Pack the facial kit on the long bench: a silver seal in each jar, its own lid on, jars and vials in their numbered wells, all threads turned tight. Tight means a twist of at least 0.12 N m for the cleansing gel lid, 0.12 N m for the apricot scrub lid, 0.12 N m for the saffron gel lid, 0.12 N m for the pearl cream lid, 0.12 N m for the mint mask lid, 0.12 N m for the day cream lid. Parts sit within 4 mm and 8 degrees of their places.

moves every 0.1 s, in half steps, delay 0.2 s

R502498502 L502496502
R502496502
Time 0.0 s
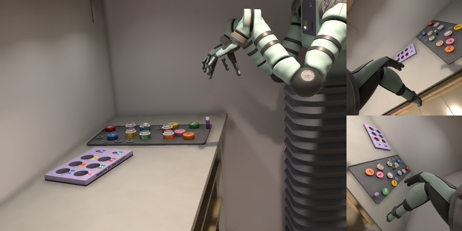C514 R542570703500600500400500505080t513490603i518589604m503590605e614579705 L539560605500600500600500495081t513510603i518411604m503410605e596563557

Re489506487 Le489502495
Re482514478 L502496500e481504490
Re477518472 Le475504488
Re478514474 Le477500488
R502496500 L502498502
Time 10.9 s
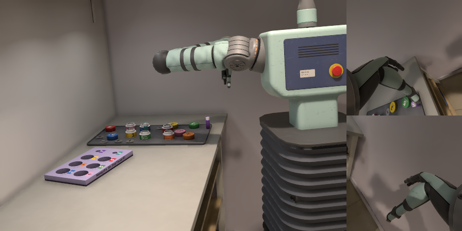C514 R652597709500600500494500600080t513490603i518589604m503590605e723574666 L551587701500600500509500400048t512504603i513424602m505463562e486550647

R486496479 L382502463500472502500t497502492i501510496
R486496479 L380504463500470502500i501509499
R484498479 L382504465500470500500t498501488i501511500
R484498477 L384504464500468500500t499493492i500505500
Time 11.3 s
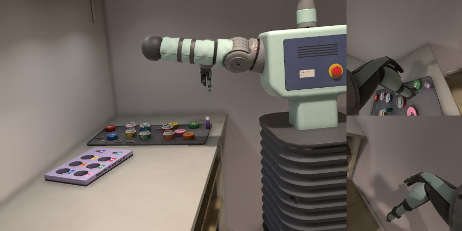C514 R648597706500600500494500600080t513490603i518589604m503590605e721574668 L526588693500600500527500404029t514492601i514437591m505463562e479533623

R484498477 L382506465500466502500t500490495i500505500e541416460
R484498479 L382510465500466502500t501490497i500504500
R484496479 L384514464500466500500t501491499
R486496481 L384520462500466500500t501490500i500502500
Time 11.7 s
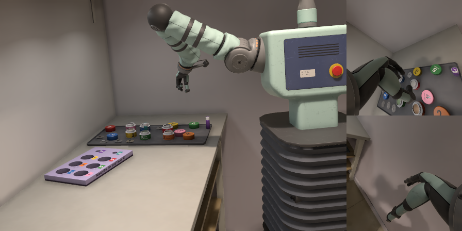C514 R645597701500600500494500600080t513490603i518589604m503590605e718574671 L500590686500600500550500413019t513486591i514445592m505464562e487507608

R491498485 L386522464500464500500t501494500i501502499
R493496489 L390528466500466502500t500496498i501509496m500500499
L395532467500468502500t500501500i500501500m501500500
R500498496 L401540469498470500500t500498500
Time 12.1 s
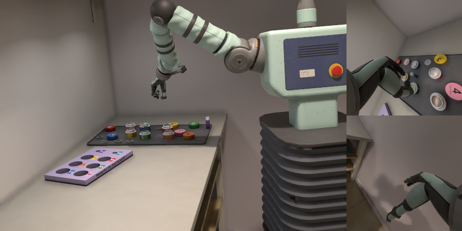C514 R642597698500600500494500600080t513490603i518589604m503590605e716573673 L474595679501600500571500429008t514476591i515448591m505464562e490502605

L407548470498472502500t501494498i501503499m500499500
L417556475500474502500t501499500i500498500m500500501
L432564478500476500500t500500501
L450568484500480502500t500501501
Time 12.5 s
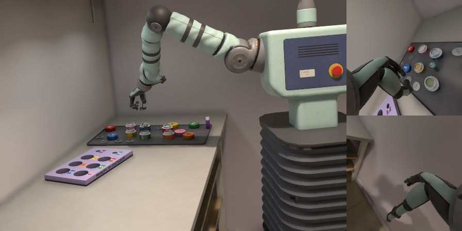C514 R641597697500600500494500600080t513490603i518589604m503590605e715572674 L451605672500600499584499446003t515473589i516451590m505463562e487508607

L469568491500484502500
L486556495500488500500
L496542498502492500500
L502524498
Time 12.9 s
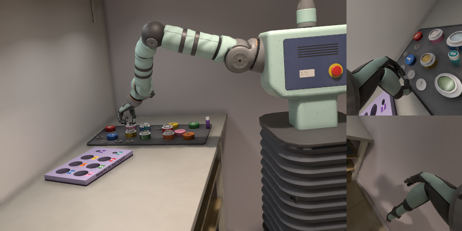C514 R641597697500600500494500600080t513490603i518589604m503590605e715572674 L441619669501600499591499458005t515473590i515448591m506464563e481521610

L504510498500498502500
hold
hold
hold
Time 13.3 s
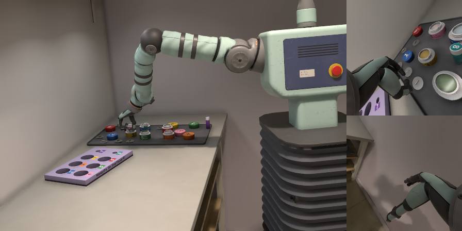C514 R641597697500600500494500600080t513490603i518589604m503590605e715572674 L440624669500600500592500461005t515473590i515448591m506464563e479526611

hold
R502496498
R504496496 L504494498
R504496496
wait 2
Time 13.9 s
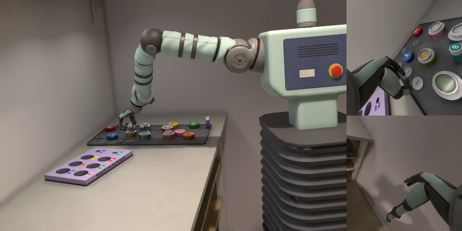C514 R641596697500600500494500600080t513490603i518589604m503590605e715572674 L440624669500600500592500461005t515473590i515448591m506464563e479526611

L502502498
L502508498500498500500
L500520498
L500530498500496500500
L502530498500496500500
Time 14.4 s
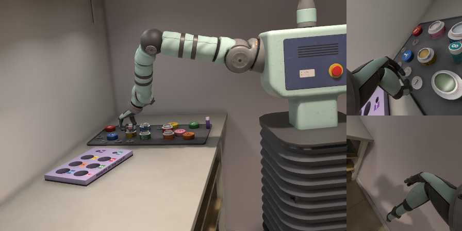C514 R641596697500600500494500600080t513490603i518589604m503590605e715572674 L441626669500600500592500462005t515473590i515448591m506464563e479527612

L502526498500496500500
L502520500
L502514500
L502508498
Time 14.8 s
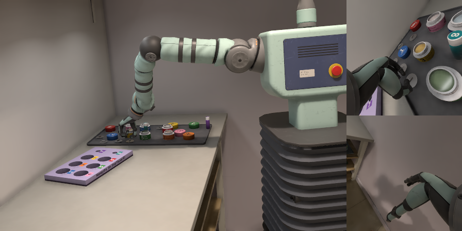C514 R641596697500600500494500600080t513490603i518589604m503590605e715572674 L440633669501600500593499464005t515473590i515448591m506464563e478533613

L502502498
hold
L502498498
hold
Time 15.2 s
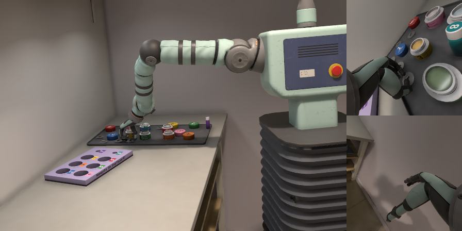C514 R641596697500600500494500600080t513490603i518589604m503590605e715572674 L440636669500600500594499465005t515473590i515448591m506464563e478536613

hold
Lt500497500i500502501
L502500498t500495500i500504501
hold
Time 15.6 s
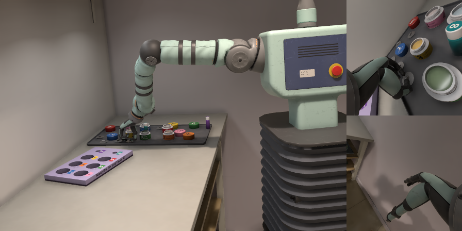C514 R641596697500600500494500600080t513490603i518589604m503590605e715572674 L440636669500600500593499465005t515473590i515448591m506464563e478536613

L502502500t500501500i500504501
L502504500i500504500
Li500504501
L502504498i500504500
